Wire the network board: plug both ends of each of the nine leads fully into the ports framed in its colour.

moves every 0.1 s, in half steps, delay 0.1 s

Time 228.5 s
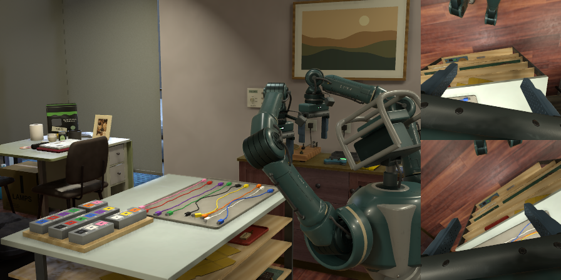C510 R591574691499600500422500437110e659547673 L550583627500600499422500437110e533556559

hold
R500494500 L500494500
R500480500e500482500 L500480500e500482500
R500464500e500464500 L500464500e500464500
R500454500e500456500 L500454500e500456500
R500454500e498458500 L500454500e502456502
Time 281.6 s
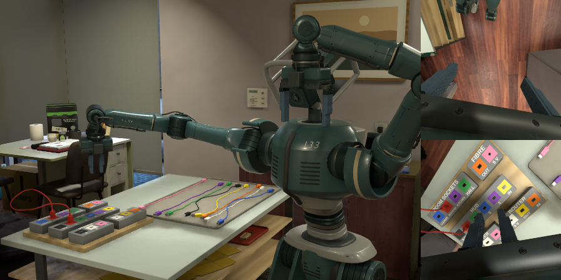C510 R399603707494599515593500536024e473564713 L556541552501600500566500425110e625513538

R580510546479530492500
R580516548477530494500
R578522548476530496500
R576528546476530496500
R574534543476530496500
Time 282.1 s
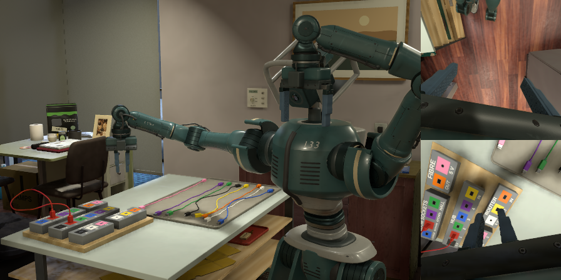C510 R421607719500600494600501509024e489578730 L556541552501600500566500425110e625513538

R570540541476530498500e578548542
R568544541476530500500e590532543
R566548541478530502500e600518542
R563556536478530504500e601510536
R555564532477530506500e596514525
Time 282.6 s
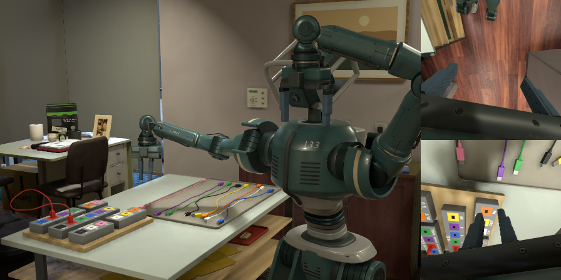C510 R440619730494596473598500480024e512590742 L556541552501600500566500425110e625513538

R545572529477530506500e585534510
R534572519479528506500e566546498
R523568510481524506500e553548491
R512558503485518507500e537540490
R504544500489514505500
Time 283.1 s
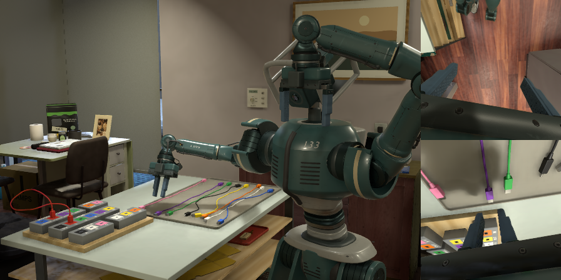C510 R450638735480589458590500456024e533599744 L556541552501600500566500425110e625513538

R500526498496508504500
R500512500
R500502500500500500500
hold
hold
R498504498491502505500
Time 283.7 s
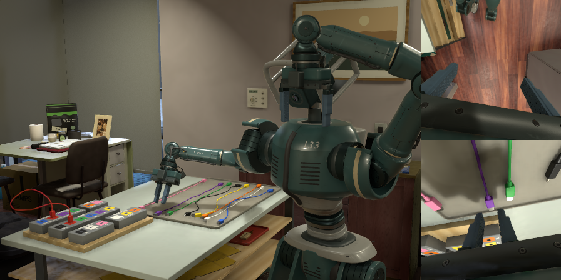C510 R450643735476587456587500452024e537603742 L556541552500600500566500425110e625513538

R497510494481502510500
R497516494477502512500
R497518494475502514500
R497518494472502515500e504542478
R496518496474502516500e500542478
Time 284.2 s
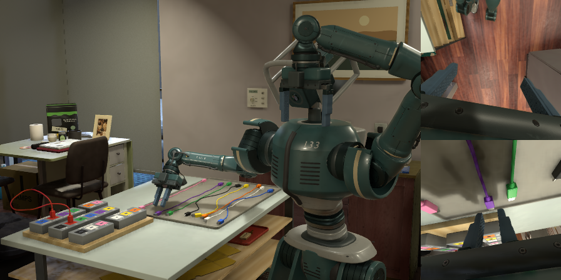C510 R450646734468576444587500450024e538609740 L556541552500600500566500425110e625513538

R498516498479502512500
R500514498483502508500
R498514496
R498514498
R500508500
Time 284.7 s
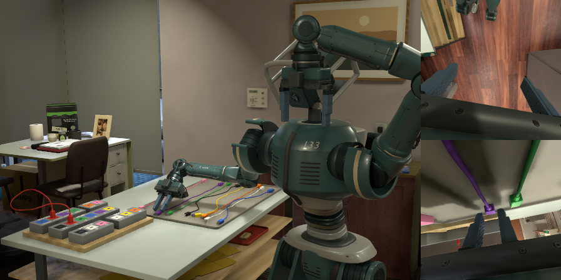C510 R449650733460561432586500449024e538616735 L556541552500600500566500425110e625513538

R500502500
hold
hold
R500500500500500500476
hold
hold
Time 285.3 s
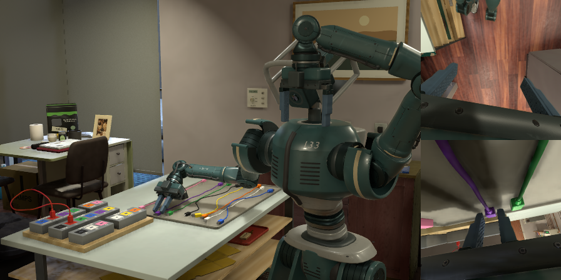C510 R449651733460561432586500449019e538617735 L556541552500600500566500425110e625513538

hold
hold
hold
R497478494506494497500
R491456487513486493500
R490448483519478492500e468460521
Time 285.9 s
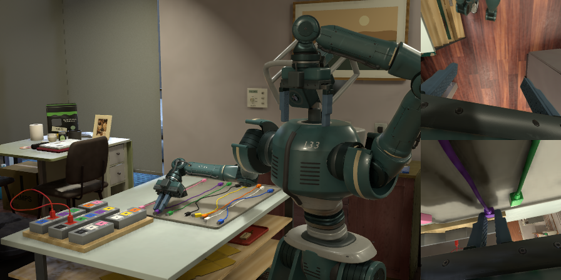C510 R448648732463564433587500451014e538615736 L556541552501600500566500425110e625513538

R490452483523474490500
R486454483525474490500
R486456483525474490500
R484458482525474492500
R482458482527472495500e449458505
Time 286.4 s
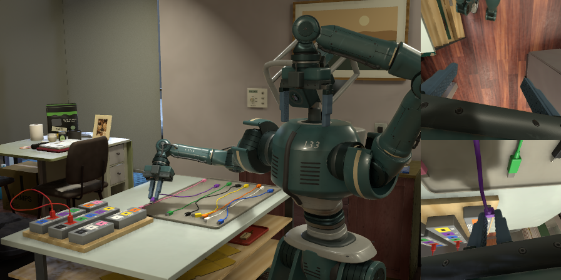C510 R445635727484581443596500474014e527602742 L556541552501600500566500425110e625513538

R482458482527472495500
R480458480526474497500e452448501
R476462478526474499500e456442500
R474464477528474501500e452452493
R472466477528474501500e453464487
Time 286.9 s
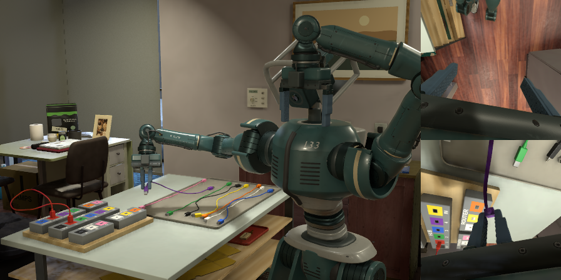C510 R439624722500593463600500499014e514589743 L556541552500600500566500425110e625513538

R470468477526474503500e451472483
R468472477526472505500
R466474477528472505500
R462478476527474507500
R460482476525474508500
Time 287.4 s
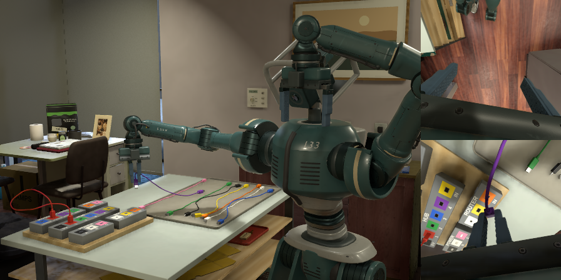C510 R430616715503599489597500524014e501580738 L556541552500600500566500425110e625513538

R458488476525474510500
R456492478525474510500
R456498480525474512500
R456504482523472514500
R455512484523472514500
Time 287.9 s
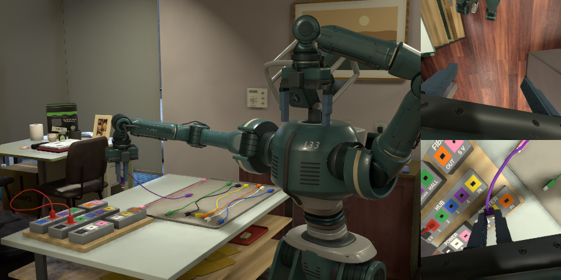C510 R418614710493599513588500548014e490576732 L556541552501600500566500425110e625513538

R457518486523474516500
R459526488522474518500
R461530492520474518500
R464534497518472518500
R468536501518472520500
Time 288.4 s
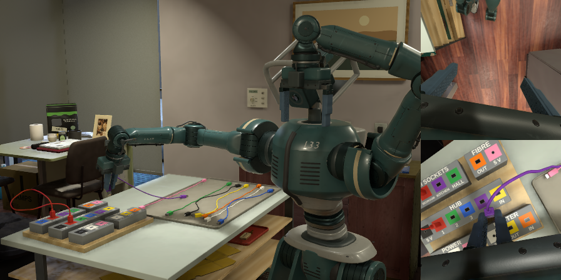C510 R407620707473592529573500568014e486575728 L556541552500600500566500425110e625513538

R472540503518474522500
R475540506516474522500
R481534506510480517500
R487526505507486511500
R494516503503492506500
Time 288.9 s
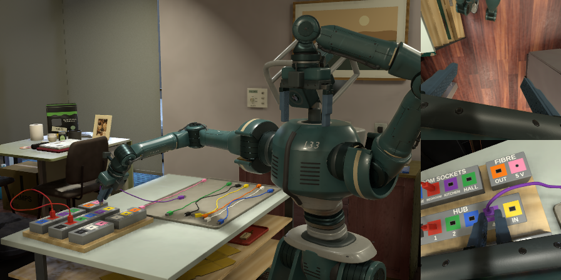C510 R400630708451581533556500583014e489575731 L556541552500600500566500425110e625513538

hold
hold
hold
hold
R496508498
R494518497500502498500
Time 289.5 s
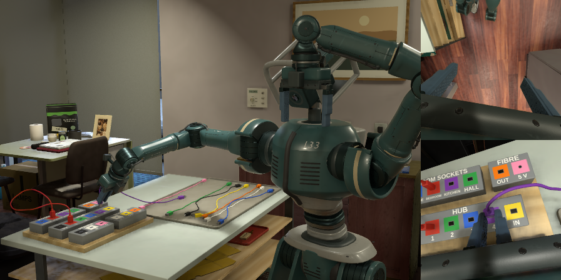C510 R399631708449579533554500584014e490575731 L556541552500600500566500425110e625513538

R496522500
R500518500
R500516500
R500516500
R500522500498500498500
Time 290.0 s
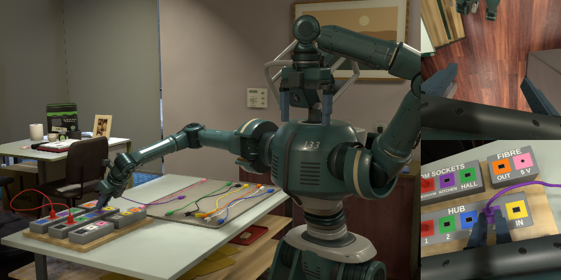C510 R399636708449580533555500584014e488575730 L556541552500600500566500425110e625513538

R500530500
R500538500497500494500
R500544500
R500536500
hold
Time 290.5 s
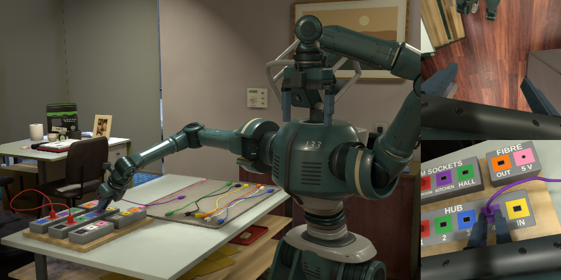C510 R399639708449579534555500583014e487575729 L557541551500600500566500425110e625513538

hold
R500522500497498492500
R500510500499498494500
R500502500498498496500
R500498500500500498500
R500496500500500500500
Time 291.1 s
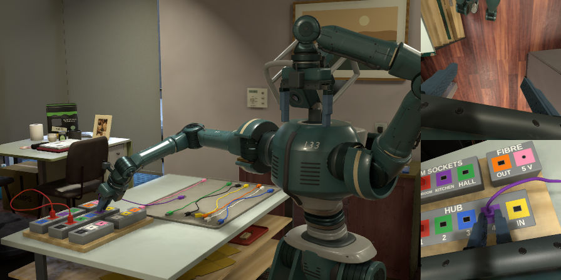C510 R399639708449580533555500584014e487576729 L556541552501600500566500425110e625513538

hold
hold
R500496500500500500510
hold
hold
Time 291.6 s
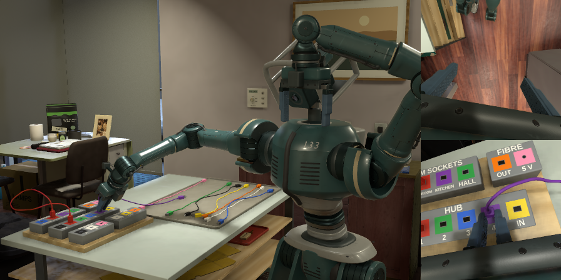C510 R398639708450580533555500584017e487575729 L556541552501600500566500425110e625513538

hold
R504488498
R512464497500496498500
R524444502497490492500e530506523 Le500500498
R533434511491480485500e541512532
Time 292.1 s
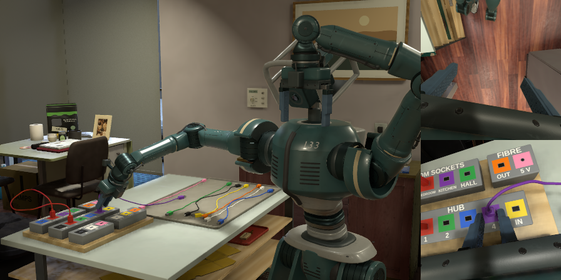C510 R400635708450580532554500584024e489575730 L556541552501600500566500425110e625513538

R540436522488474479500
R547444537490472477500
R550452545490472475500
R553460551492472475500
R553468555494472475500e531512515
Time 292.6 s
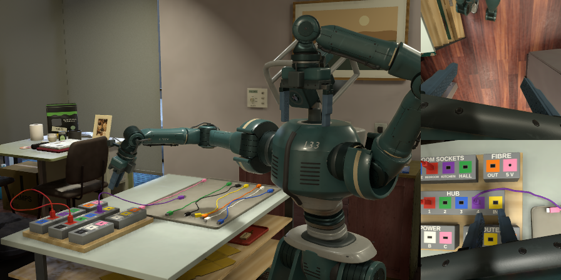C510 R411619715460591514533500594024e501578738 L556541552501600500566500425110e625513538

R554476560494472475500
R554484564497472474500
R554490566499472474500
R552494565501472474500
R552498567501472474500
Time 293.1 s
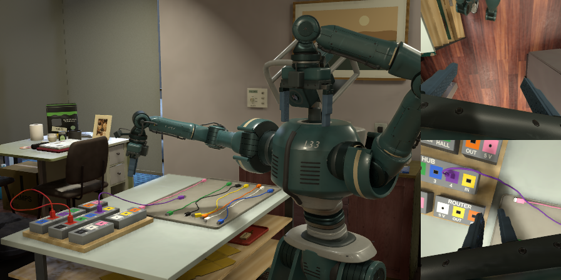C510 R427612731481598501507500600024e509579742 L556541552501600500566500425110e625513537

R550504567503472474500
R550508567505472474500e511472507
R550510567505472474500e514458505 Le500500502
R550512567507472475500e510456503
R548518567506472477500e508460501
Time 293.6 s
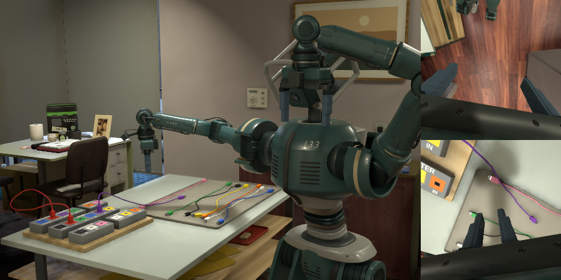C510 R441614749505600501480500598024e512573743 L556541552501600500566500425110e625513538

R548524567508472477500e506470501
R548528565510472477500
R544532563512472477500
R542540560512472477500
R541546558512472479500
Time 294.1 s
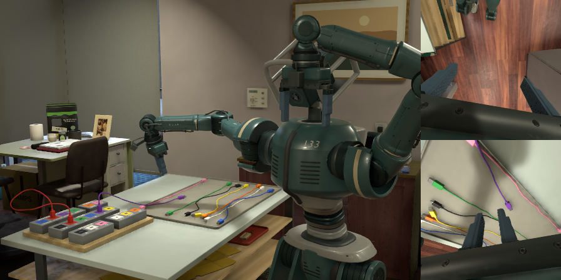C510 R454621767525596513455500589024e514566743 L556541552500600500566500425110e625513538

R535550550514474481500
R525550535514478483500
R516544522511482487500e494512499
R509536511507486491500e496514500
R504524504505492494500e496504498
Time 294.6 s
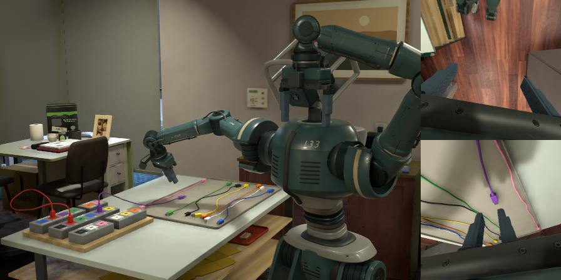C510 R463633778537588531436500577024e513566743 L556541552500600500566500425110e625513538

hold
hold
R500500500
hold
R503504506502500496500
R509514515509498489500
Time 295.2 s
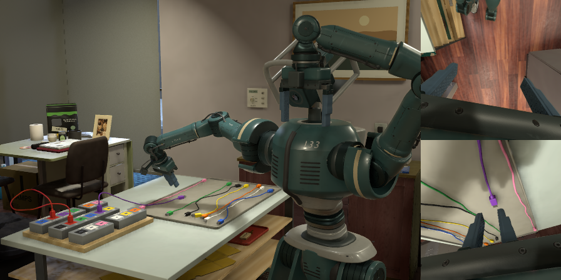C510 R463637779538586534434500575024e512567743 L556541552500600500566500425110e625513538

R514524521516498483500
R514530521520498482500
R514532521520498480500
R514534517520498478500
R511534515518496480500
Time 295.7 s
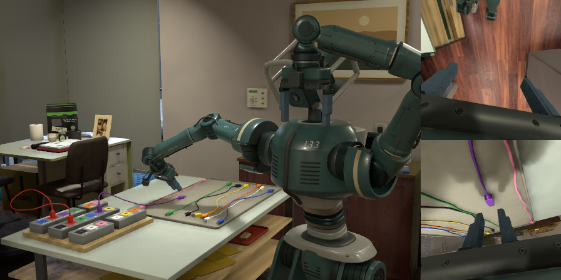C510 R467643784549574546432500574024e504569740 L556541552500600500566500425110e625513538

R507530511515498485500
R505522507509498491500
R502518502
R502512502502500500500
hold
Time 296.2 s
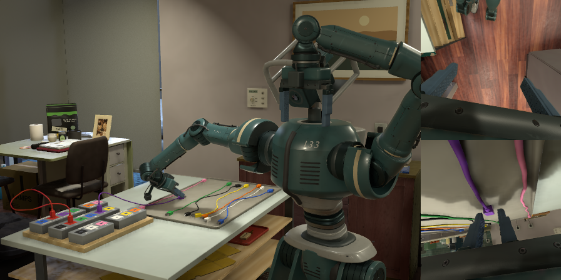C510 R469650787557562554431500572024e495573735 L556541552500600500566500425110e625513538

hold
hold
R500500500498500500476
hold
hold
hold
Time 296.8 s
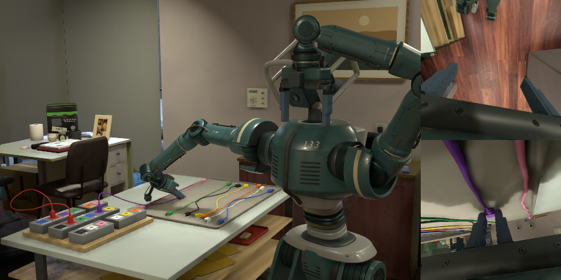C510 R469651787557562554431500572015e494573734 L556541552500600500566500425110e625513538

hold
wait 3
R488470483495506506500
R475440465491512511500
R466424456486518517500e528490519
R457424452484524521500
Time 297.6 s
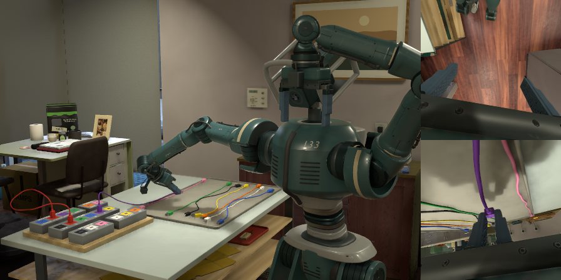C510 R465643782556568548435500576014e497571736 L556541552501600500566500425110e625513538

R447428449484526523500
R441432448484526523500
R435438445486526523500
R431442445486526525500
R427448443487524527500
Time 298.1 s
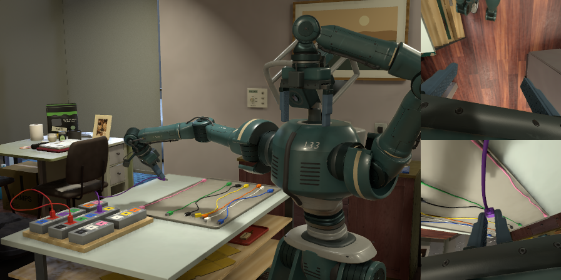C510 R449624768547585524455500590014e496571736 L556541552500600500566500425110e625513538

R429454445490524525500
R442466456492520521500
R455478465494514516500
R461482472497512514500
R463482472497512514500
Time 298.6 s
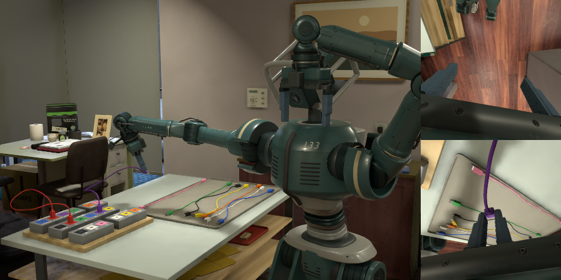C510 R434614757532594509472500596014e487572729 L556541552500600500566500425110e625513538

R472486479497510510500
R481490486499506506500
R487494491500502504500
R491498491500502504500
R491500493500504504500
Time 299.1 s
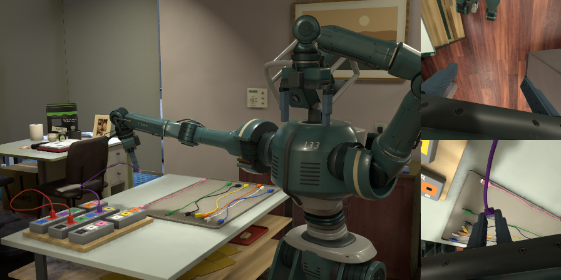C510 R427611752526596506479500598014e483573725 L556541552500600500566500425110e625513538

R491500493500504504500
R489498491498502504500
R489494493500502504500
R489492493500504504500
R489494491500504504500
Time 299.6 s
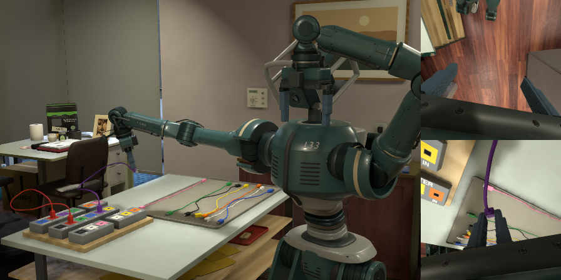C510 R425610750522597505482499598014e482573724 L556541552500600500566500425110e625513538

R489494491500504504500
R489494491500504504500
R489496493498502504500
R489496493500502504500
R483494488499506506500
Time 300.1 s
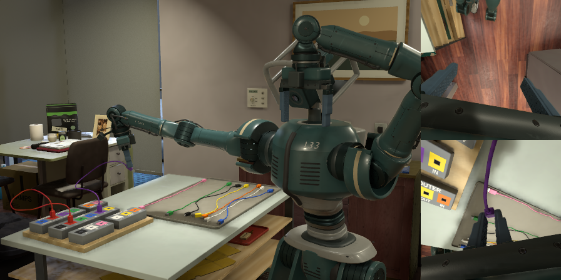C510 R422609748519598503485500599014e480573722 L556541552500600500566500425110e625513538

R459488470498512516500
R433482449498520524500
R420480438499524528500
R418482438499526530500
R418488438501524530500
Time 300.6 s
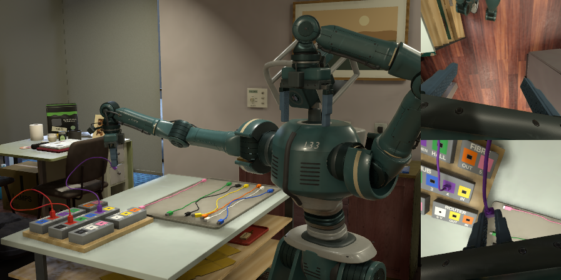C510 R406605737501600501501499600014e475572716 L556541552501600500566500425110e625513538

R418494436503524530500
R418502434503524530500
R418508434505524529500
R422520434505526529500
R426530435507526529500
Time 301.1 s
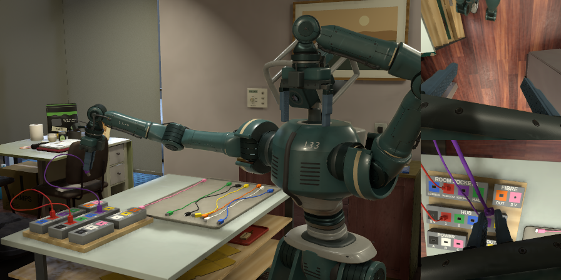C510 R384605719474596507525499597014e470573708 L556541552500600500566500425110e625513538

R434546439509524529500
R441562444511524529500
R454578455511524527500
R469586467512524525500
R484576482510518521500
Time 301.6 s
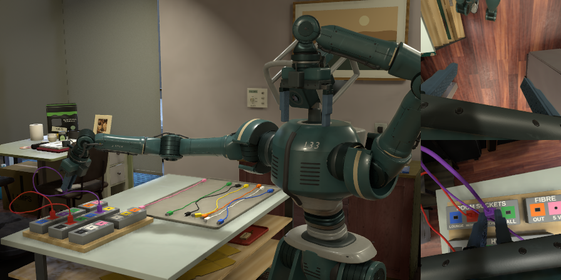C510 R368621705454585525547499588014e467581701 L556541552500600500566500425110e625513538

R493556493507512515500
R498530500
R500510500
hold
hold
